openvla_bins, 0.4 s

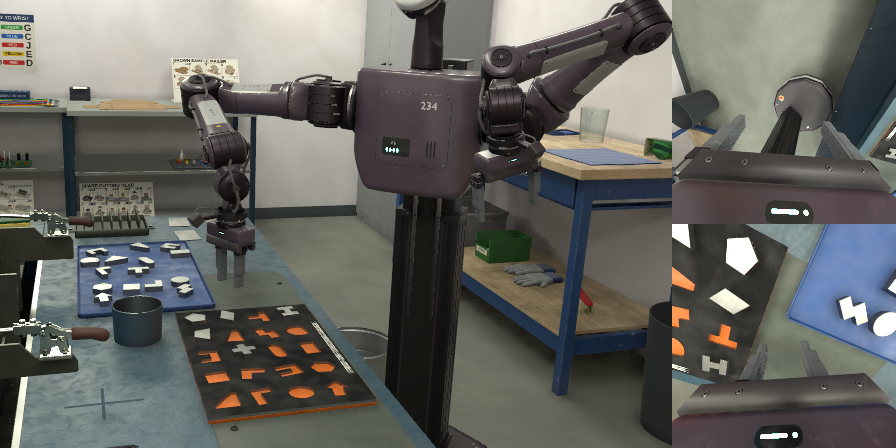R -230 118 1686, -4 97 26, -72 -21 66, 46. L 333 -34 1510, 12 88 45, -92 27 -28, 110. Base. Camera 621, 4 -97 -26

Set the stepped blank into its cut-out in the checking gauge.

64 122 159 131 83 115 107 128 128 128 128 128 128 255 128 128 128
